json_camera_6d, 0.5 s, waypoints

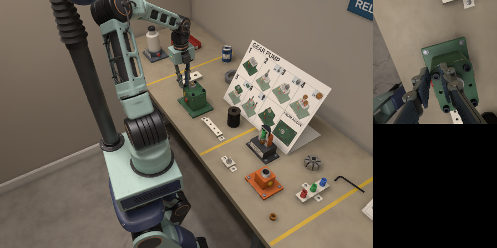R -11 -190 1356, 6 70 71, 88 -38 30, 19. Base. Camera 1805, -6 -70 -71
{"arm": {"position": [-0.011, -0.190, 1.356], "rotation": [-0.478, -0.602, 0.639, 0.876, -0.376, 0.301], "gripper": 0.019}, "base": [0.000, 0.000, 0.000]}

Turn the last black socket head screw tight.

{"arm": {"position": [-0.013, -0.187, 1.353], "rotation": [-0.953, -0.168, 0.250, 0.295, -0.687, 0.663], "gripper": 0.019}, "base": [0.000, 0.000, 0.000]}
